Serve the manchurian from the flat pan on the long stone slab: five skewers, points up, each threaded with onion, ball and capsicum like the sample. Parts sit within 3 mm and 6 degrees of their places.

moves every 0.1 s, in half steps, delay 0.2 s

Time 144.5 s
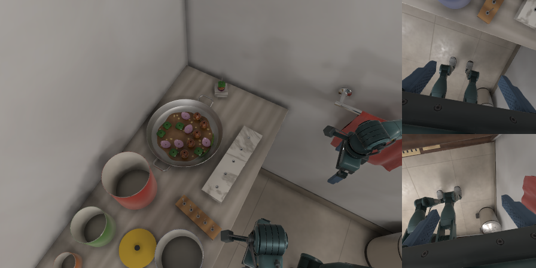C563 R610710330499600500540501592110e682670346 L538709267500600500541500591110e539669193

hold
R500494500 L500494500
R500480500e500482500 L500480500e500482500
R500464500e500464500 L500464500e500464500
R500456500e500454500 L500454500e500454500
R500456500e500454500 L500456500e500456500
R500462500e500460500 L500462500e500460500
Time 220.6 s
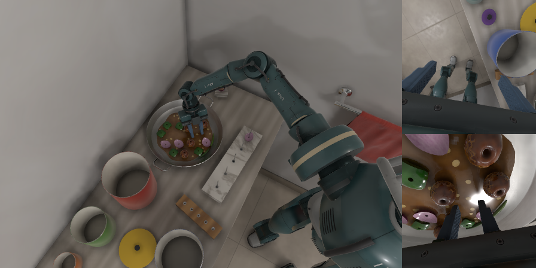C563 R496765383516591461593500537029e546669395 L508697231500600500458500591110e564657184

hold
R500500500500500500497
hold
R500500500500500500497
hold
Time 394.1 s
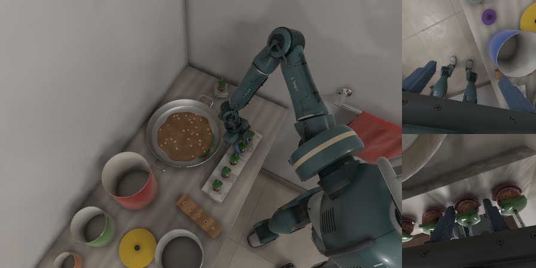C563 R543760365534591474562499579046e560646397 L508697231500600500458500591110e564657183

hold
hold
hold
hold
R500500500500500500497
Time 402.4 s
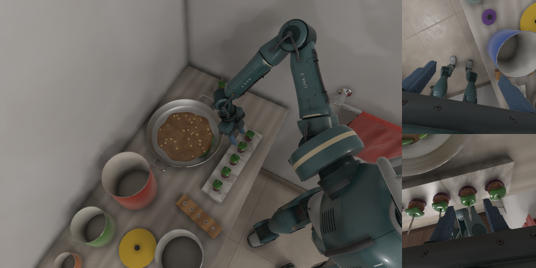C563 R536743371536590477553500585050e568639396 L508697231500600500458500591110e564657183

hold
R500500500
hold
R500498500500500500516
R507494504
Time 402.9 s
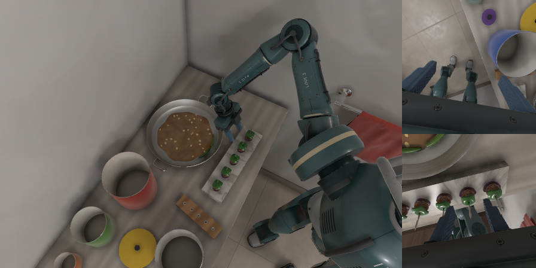C563 R534741372536590477553500585050e568639396 L508697231500600500458500591110e564657184

R513486509
R524472519
R533458528
R542448532
R546446534500500500500
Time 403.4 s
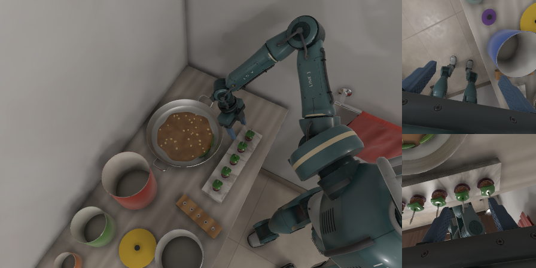C563 R539736376536591477553500585066e574634395 L508697231500600500458500591110e564657184

R544448533
R541454529500500500500
R530466521
R518478513
R508490506
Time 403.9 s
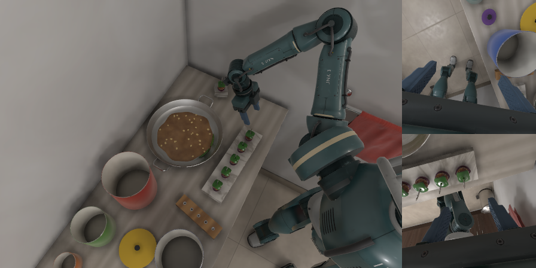C563 R550723384535591478553500585066e588625389 L508697231500600500458500591110e564657184

hold
hold
hold
hold
hold
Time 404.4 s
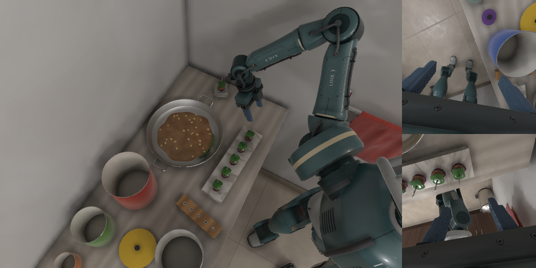C563 R551722385536591478553500585066e589624389 L508697231500600500458500591110e564657184

hold
hold
hold
hold
hold
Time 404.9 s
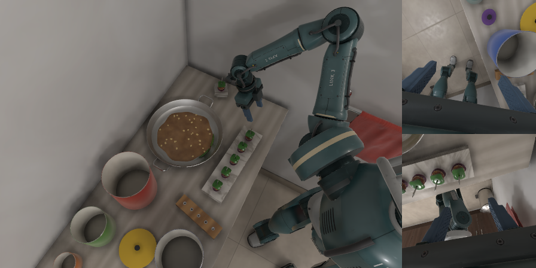C563 R551722385536591478553500585066e589624389 L508697231500600500458500591110e564657184

done
